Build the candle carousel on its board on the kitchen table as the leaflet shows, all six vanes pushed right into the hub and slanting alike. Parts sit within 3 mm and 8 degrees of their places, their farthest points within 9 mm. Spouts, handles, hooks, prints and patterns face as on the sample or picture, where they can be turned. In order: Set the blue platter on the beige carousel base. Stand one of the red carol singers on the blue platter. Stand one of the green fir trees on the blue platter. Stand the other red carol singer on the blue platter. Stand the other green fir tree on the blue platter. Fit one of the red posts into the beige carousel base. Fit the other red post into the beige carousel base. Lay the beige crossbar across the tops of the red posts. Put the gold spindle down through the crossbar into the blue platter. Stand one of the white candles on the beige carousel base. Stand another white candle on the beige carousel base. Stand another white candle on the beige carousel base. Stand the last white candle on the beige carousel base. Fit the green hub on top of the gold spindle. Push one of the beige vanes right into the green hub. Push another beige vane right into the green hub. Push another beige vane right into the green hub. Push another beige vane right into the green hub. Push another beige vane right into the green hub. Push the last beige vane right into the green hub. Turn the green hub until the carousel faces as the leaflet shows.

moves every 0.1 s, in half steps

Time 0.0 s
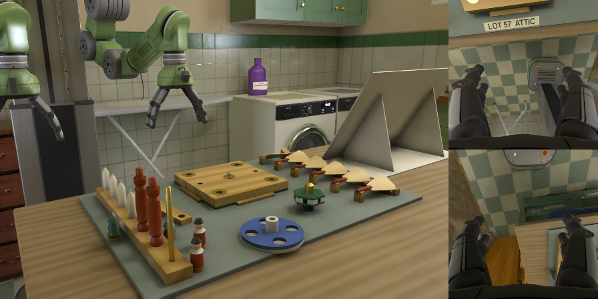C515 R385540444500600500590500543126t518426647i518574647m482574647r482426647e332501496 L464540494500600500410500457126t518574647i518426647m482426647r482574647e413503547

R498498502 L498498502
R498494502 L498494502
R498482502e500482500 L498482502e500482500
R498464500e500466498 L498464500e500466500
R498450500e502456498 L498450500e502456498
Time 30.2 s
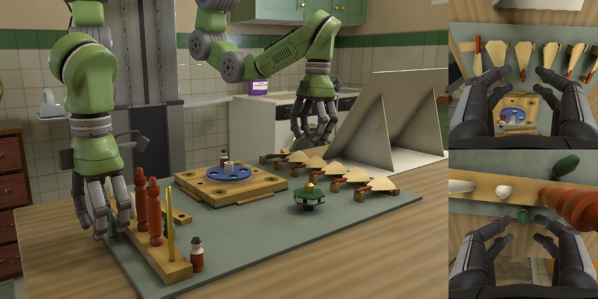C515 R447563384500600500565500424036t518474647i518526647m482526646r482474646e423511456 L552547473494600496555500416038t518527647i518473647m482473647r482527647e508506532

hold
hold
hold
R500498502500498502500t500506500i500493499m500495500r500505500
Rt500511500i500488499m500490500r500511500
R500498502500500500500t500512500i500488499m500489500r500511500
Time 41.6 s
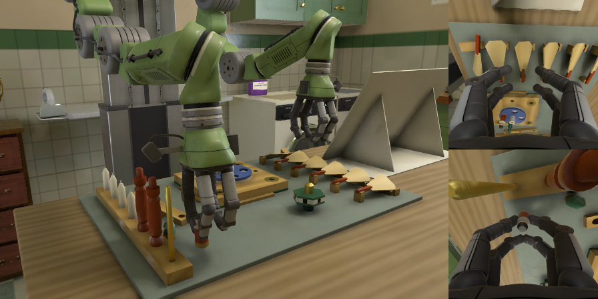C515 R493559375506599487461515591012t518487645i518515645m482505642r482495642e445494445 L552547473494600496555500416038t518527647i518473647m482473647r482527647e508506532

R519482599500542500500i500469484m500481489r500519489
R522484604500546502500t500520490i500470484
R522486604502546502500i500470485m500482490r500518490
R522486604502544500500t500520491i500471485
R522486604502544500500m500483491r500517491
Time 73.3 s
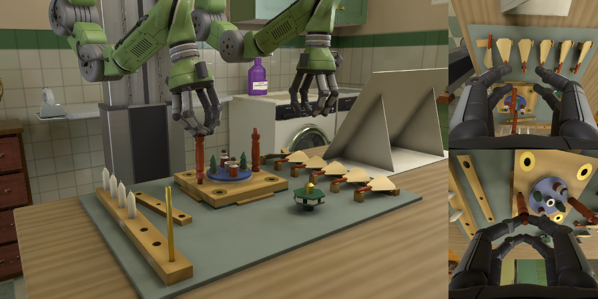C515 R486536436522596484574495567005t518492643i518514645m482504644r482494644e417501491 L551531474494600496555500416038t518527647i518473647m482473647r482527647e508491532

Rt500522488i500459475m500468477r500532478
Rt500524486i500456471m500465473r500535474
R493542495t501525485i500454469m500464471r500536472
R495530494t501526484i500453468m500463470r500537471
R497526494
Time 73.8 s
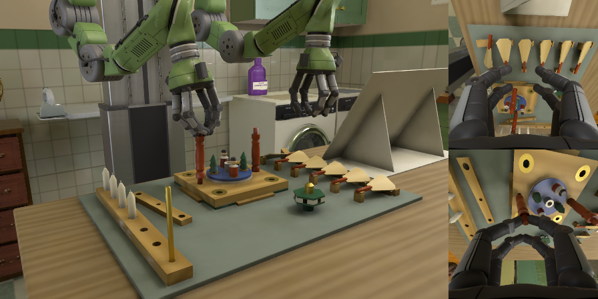C515 R486536436521597485574494567005t518493642i518514645m482504644r482495644e417501491 L552531474494600496555500416038t518527647i518473647m482473647r482527647e508491532

hold
hold
hold
R494518501
R496508498
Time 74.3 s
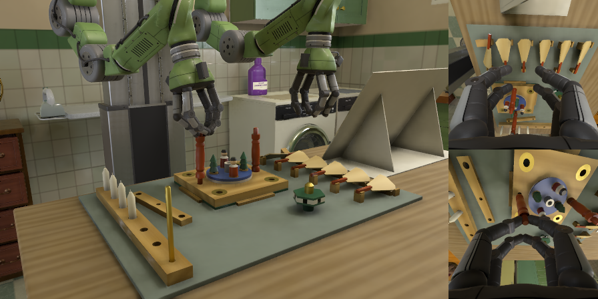C515 R486536436521597485574494567005t518493643i518514645m482504644r482495644e417501491 L552531473494600496555500416038t518527647i518473647m482473647r482527647e508491532

R498500498
R500492498
R498492500t500526485i500456470m500465473r500535474
R498492502t500525485i500458471m500466474r500534475
R498496504t500524486i500460473m500468476r500532477
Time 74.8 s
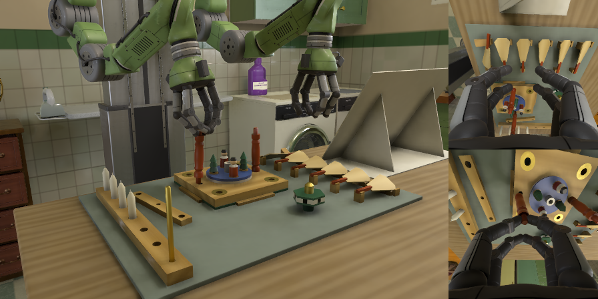C515 R486535435520597484574495567005t519492644i518513646m482504644r482495644e417501491 L552531472494600496555500416038t518527647i518473647m482473647r482527647e508491532

Rt500522488i500462476m500470479r500530480
Rt500521489i500464478m500472481r500528482
Rt500520489i500465479m500473482r500527482
Rt500519490i500466480m500474483r500526484
R498500500t500518491i500468482m500475485r500525485
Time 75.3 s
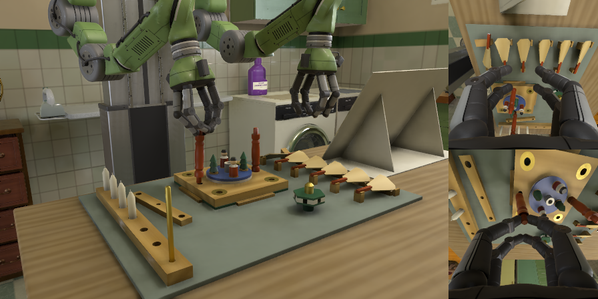C515 R486535435520597484574495567005t519492644i518513646m482504644r482494644e417501491 L552531473494600496555500416038t518527647i518473647m482473647r482527647e508491532

R498500500i500469483m500476486r500524486
Rt500517491i501470483m500477486r500523486
Rt500516491i501471484m500478486r500522487
Rt500515492i501473486m500480488r500520489
R496500500502500498500t500515493i501474487m500481489r500519490
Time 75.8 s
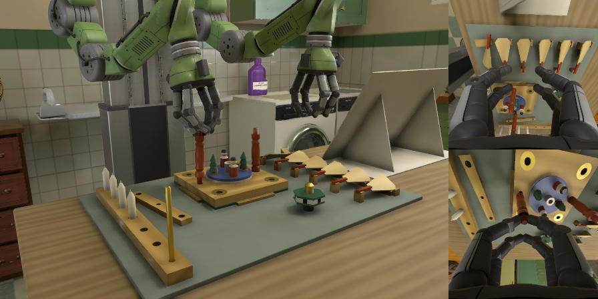C515 R486535435521597484574495567005t519491645i518513646m482504644r482494644e417501491 L552531473494600496555500416038t518527647i518473647m482473647r482527647e508491532

R492498499508498495500t500514493i501474487
R492498499510498495500i501475487
R496502498i501476488m500482490r500518490
R498506500
R498510502t500513494i501477489m500483491r500517491
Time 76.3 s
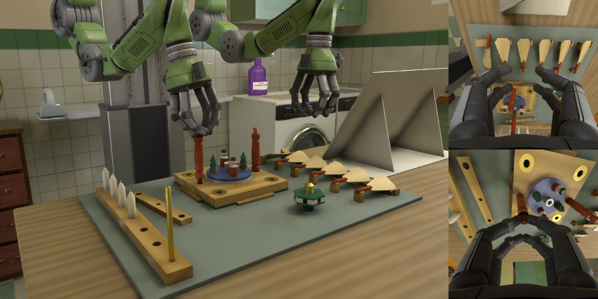C515 R485536435523597489573490568006t519491645i518513646m482504644r482494644e417501491 L552531473494600496555500416038t518527647i518473647m482473647r482527647e508491532

R498514502i501477489m500484491
R496518502i501478489r500516491
R496526502i501478489
R496530502i501478489
R496532502i501477489
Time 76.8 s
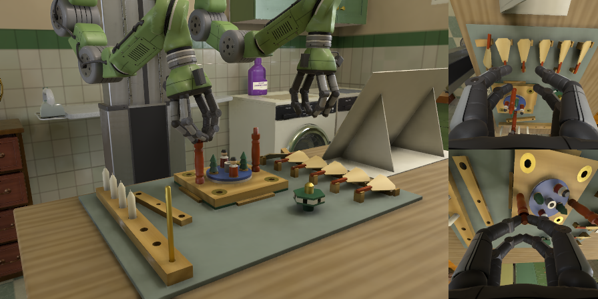C515 R485539435523597489573490568006t518492644i518513646m482504644r482494644e416502491 L552531473494600496555500416038t518527647i518473647m482473647r482527647e508491532

R496532500t500513494i501476489m500483491r500517491
R494530503i500474487m500482489r500518490
R494530503500500500500t500514493i500471485m500480487r500520488
R496522502t500515493i500470485m500478487r500522488
R498508502t500516492i500468483m500477486r500523486
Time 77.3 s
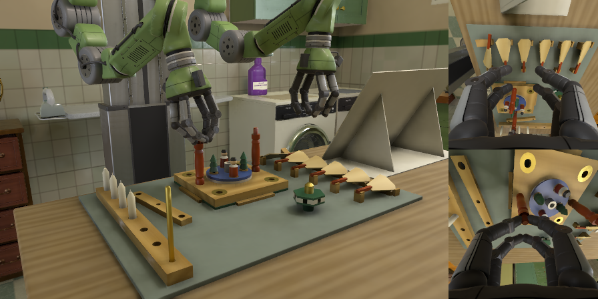C515 R485539435524596489573490568005t518492644i518513646m482504644r482494644e416503491 L552531473494600496555500416038t518527647i518473647m482473647r482527647e508491532

R498502502t500517491i500466481m500475484r500525484
R498502502i500467482r500525485
Rm500476485r500524485
Rt500517491i500468482
hold
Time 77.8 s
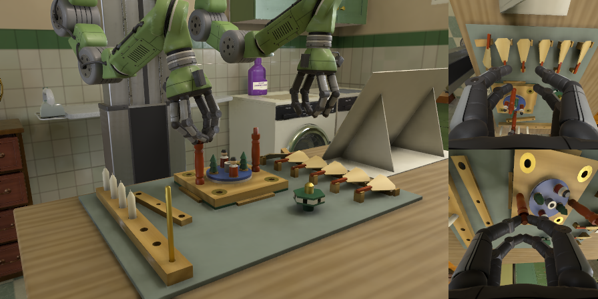C515 R485539435524597489573490568005t518492644i518513646m482504644r482494644e416502491 L552531473494600496555500416038t518527647i518473647m482473647r482527647e508491532

R498502502t500509496i500483493m500487494r500513494
R498500500t500501500i500499500m500499500r500501500
Rt500499500i500501500m500501500r500499500
Rt500498500i500501500m500501500r500499500
Ri500501499m500501499r500499499
Rt500497500i500502500m500502500r500498500
